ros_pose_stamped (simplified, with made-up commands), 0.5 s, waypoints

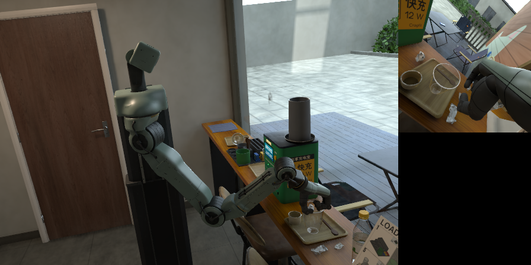R 315 600 142, 3 6 -100, -9 99 6, 7, tips 22 38 129, 24 74 131, 8 53 89, -13 48 79. Base. Camera 1342 6 881, -94 15 -31, 19 98 -11
pose: {position: {x: 0.3153, y: 0.6004, z: 0.1421}, orientation: {x: -0.045, y: 0.998, z: 0.028, w: 0.017}}
gripper: {position: 0.0067}
thumb: {thumb_x: 0.0220, thumb_y: 0.0376, thumb_z: 0.1290}
index: {index_x: 0.0237, index_y: 0.0743, index_z: 0.1305}
middle: {middle_x: 0.0081, middle_y: 0.0525, middle_z: 0.0890}
ring: {ring_x: -0.0134, ring_y: 0.0483, ring_z: 0.0792}
base: {forward: 0.0000, left: 0.0000, turn_left: 0.000}

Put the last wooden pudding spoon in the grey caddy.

pose: {position: {x: 0.3098, y: 0.6751, z: 0.0987}, orientation: {x: -0.052, y: 0.991, z: 0.026, w: -0.118}}
gripper: {position: 0.0066}
thumb: {thumb_x: 0.0220, thumb_y: 0.0376, thumb_z: 0.1291}
index: {index_x: 0.0233, index_y: 0.0741, index_z: 0.1304}
middle: {middle_x: 0.0081, middle_y: 0.0521, middle_z: 0.0886}
ring: {ring_x: -0.0134, ring_y: 0.0481, ring_z: 0.0788}
base: {forward: 0.0002, left: 0.0000, turn_left: 0.000}
